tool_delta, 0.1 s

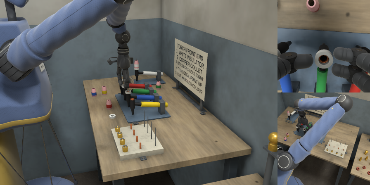R -88 507 1356, -1 100 -1, -25 0 97, 31, tips 0 -28 159, 15 26 160, -15 26 161. Base. Camera 611, -1 37 93, 100 2 0

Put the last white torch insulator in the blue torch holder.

R500500494t500500500i500500500m500500500 B500500500
